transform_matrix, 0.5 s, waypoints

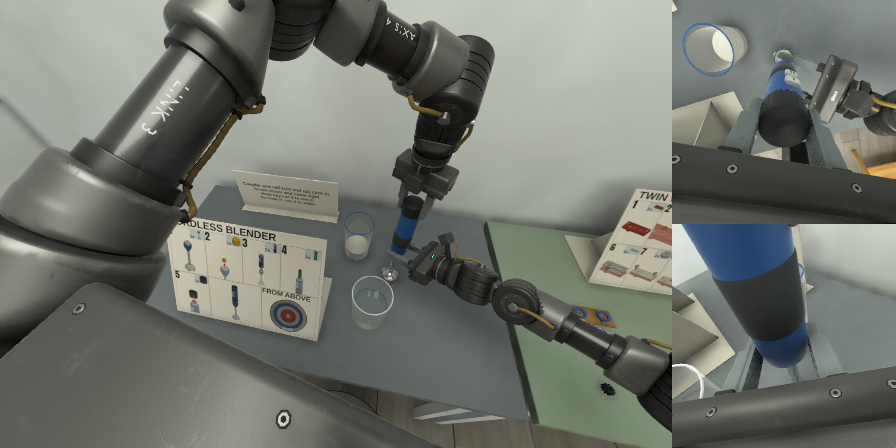R 549 19 151, 37 86 -34, 92 -40 0, 43. L 547 15 319, -1 0 -100, -35 -94 0, 44. Base. Head 22 50. Camera 122 28 728, 59 24 -77, 37 -93 0
right matrix: 0.139 0.917 0.375 0.549 0.309 -0.400 0.863 0.019 0.941 -0.005 -0.339 0.151; gripper: 0.043
left matrix: 0.939 -0.345 -0.006 0.547 -0.345 -0.939 0.001 0.015 -0.006 0.001 -1.000 0.319; gripper: 0.044
base: 0.000 0.000 0.000
head: 0.383 0.874

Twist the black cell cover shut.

right matrix: 0.137 0.918 0.373 0.549 0.311 -0.398 0.863 0.020 0.940 -0.002 -0.340 0.151; gripper: 0.034
left matrix: 0.165 -0.986 -0.003 0.548 -0.986 -0.165 -0.004 0.015 0.003 0.003 -1.000 0.319; gripper: 0.034
head: 0.382 0.874
